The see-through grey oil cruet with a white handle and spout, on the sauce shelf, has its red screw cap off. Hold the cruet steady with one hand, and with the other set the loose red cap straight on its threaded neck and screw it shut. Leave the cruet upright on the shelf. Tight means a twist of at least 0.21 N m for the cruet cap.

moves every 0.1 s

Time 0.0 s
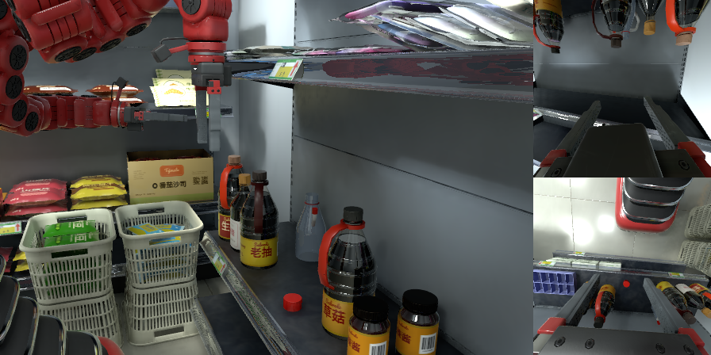C514 R472537456500600500464500593080e430475480 L447534547600507506493511599080e363528496

R499499499 L499499499
R499500500 L499500500
R499503500e500504500 L499503500e500504500
R500508500e500509500 L500508500e500509501
R500513499e501515500 L500513499e500515500
R500518499e501520500 L500518499e500520500
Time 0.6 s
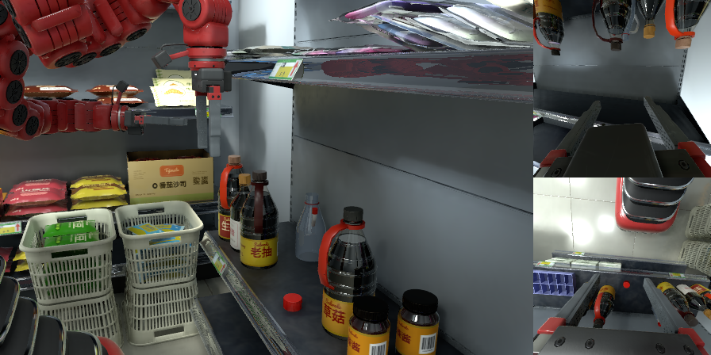C514 R472540456500600500464500593080e430477479 L447538547600507506493511599080e363530496

R499523499e500524500 L499523499e500524500
R499528500e499527499 L499528500e501527500
R499532500e498529498 L499532500e501529500
R500531500e499530499 L499531500e501529500
R499529500e500529499 L499528499e500528500
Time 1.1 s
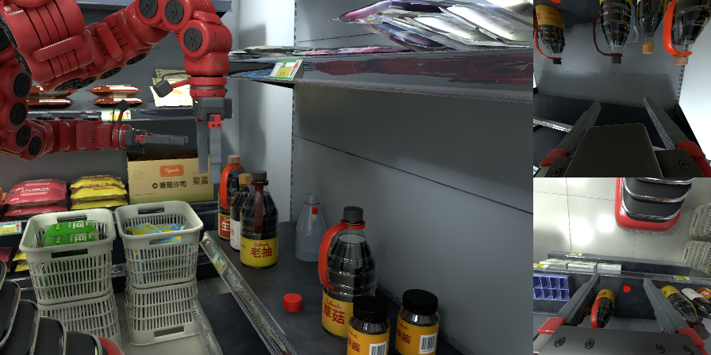C514 R472553456500600500464500593080e430488479 L447550547600507506493511599080e363541496

R499526499e500527500 L500525499e500527500
R499526499e500527500 L500525499e500527500
R499526499e500527500 L500526500e500528501
R499527500e500528500 L499527500e500528501
R499527500e500528500 L499528500e500528500
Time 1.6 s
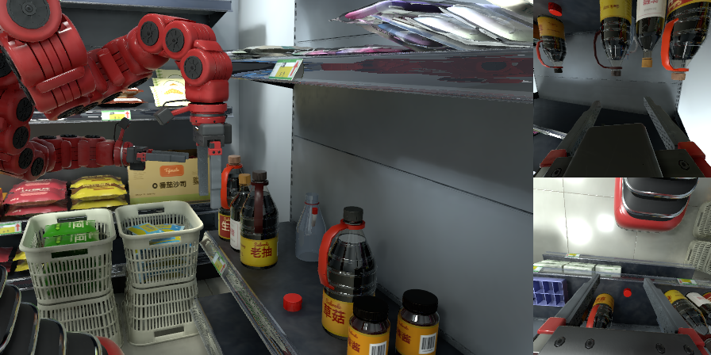C514 R472564456500600500464500593080e430500479 L447562547600507506493511599080e363553496

R500526500e500528500 L499526499e500527500
R500527499e500528500 L499527500e500527500
R500526499e500527500 L500525500e500527500
R499527499e500528500 L500527500e500528500
R499526500e500527500 L500525499e500528500
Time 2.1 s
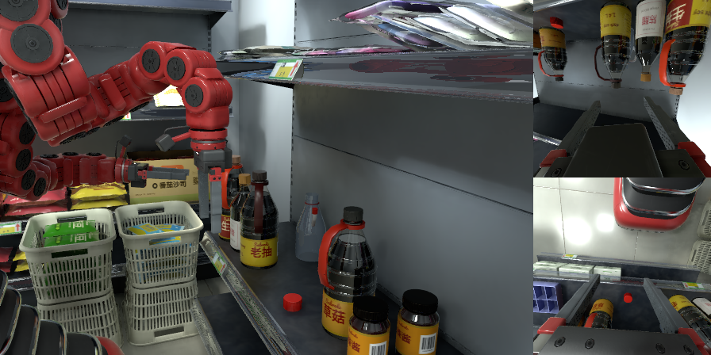C514 R472576455500600500464500593080e430511479 L447573547600507506493511599080e363564496

R499527500e500528500 L499527499e500528500
R500527500e500528500 L499527500e500528500
R500528500e500529500 L499528500e500528500
R500526499e501528500 L500526500e500527500
R499525499e500527500 L500525499e500527500
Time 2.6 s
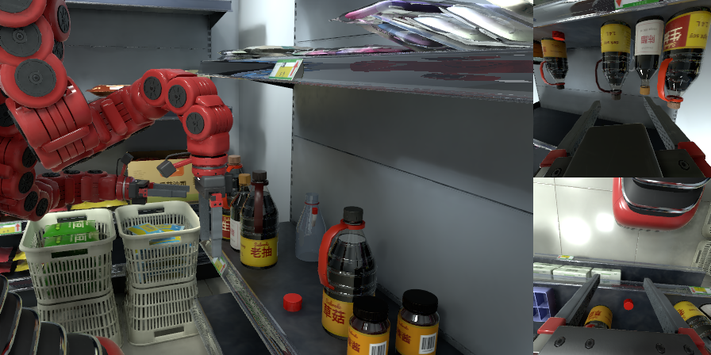C514 R472588456500600500464500593080e430523479 L447585547600507506493511599080e363576496

R499525499e500526500 L500525499e500527500
R499527500e500527500 L499527499e500528500
R500527500e500528500 L499527500e500528500
R500527500e500528500 L499527500e500528500
R500526500e500528500 L500526500e500528501
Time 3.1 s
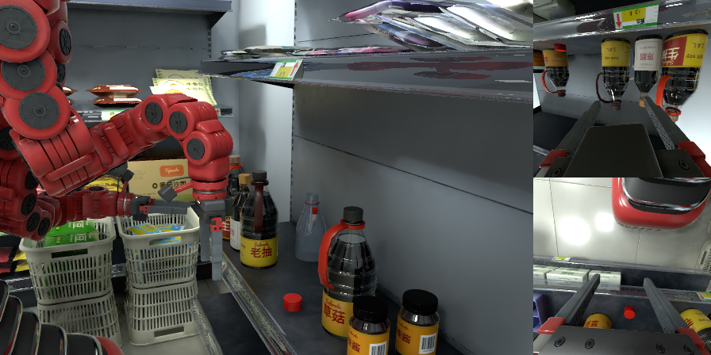C514 R472599456500600500464500593080e430535479 L447596547600507506493511599080e363588496

R499527500e500528500 L500526500e500528500
R499527500e500528500 L500526500e500528500
R499525499e501527500 L499525500e500527500
R500521499e502525501 L499521499e499525500
R500516500e502520501 L499516499e499521500
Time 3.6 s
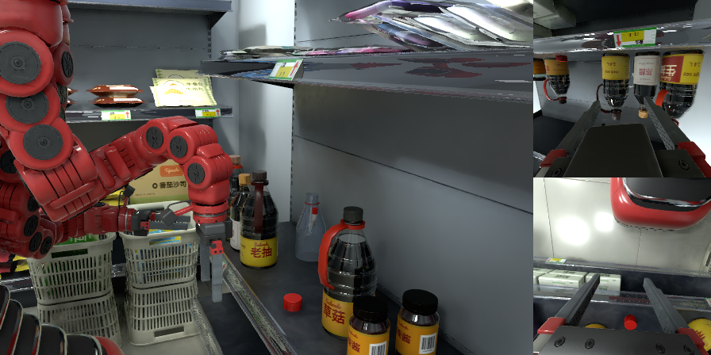C514 R472610455500600500464500593080e430546479 L447607547600507506493511599080e363599496

R500511500e501514501 L500511499e499515500
L500506500
hold
hold
hold
R507499500496495495500e493510502 L506501493509503503500
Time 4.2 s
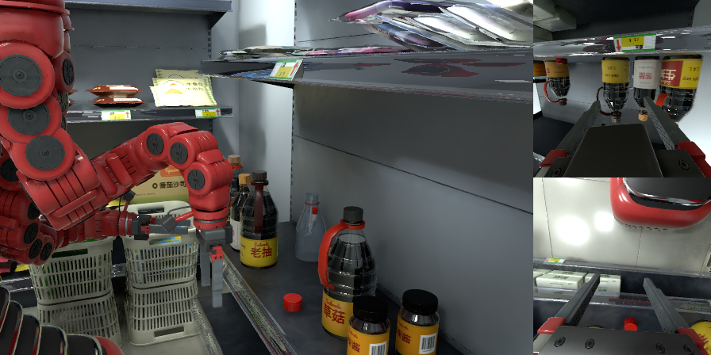C514 R472612456500600500464500593080e431549480 L447609547600507506493511599080e363603496

R515497501491488490500e485515505 L514502485520506507500
R525494502485481484500 L523503476533511510500
R532492502481476480500e468522506 L528504470541515512497
R536491502479474477500e464524503 L530504468547518512500
R536489503478472475500 L531504468549520511497
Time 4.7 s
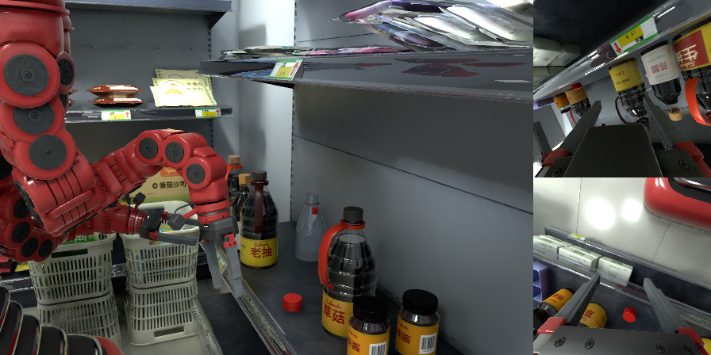C514 R482610456522596483445527579080e422557482 L456611538598520497510467594077e363601498

R535488503477472474500 L530505469549522508500e495493528
R533486503477472474500 L530503471549523506500e498492536
R530485502477473474500 L530503472549525505500e501491542
R527484501477473474500 L530502473550525504497e507489546
R524483501477473474500 L529503473549527503500
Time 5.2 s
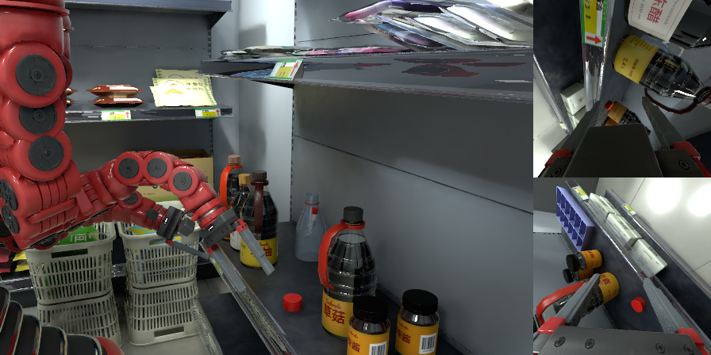C514 R496605457562573471438568539080e406568477 L469613526592537484540419542073e363597513

R521482501476473474500 L528503473549528501500
R517482500475472475500 L528503473548529500500
R515482500474472475500 L528503474548529500500
R512482499473472476500e475530452 L528504474547530500500e541477539
R510481500472472476500e480527453 L529504473546530501496e549474535
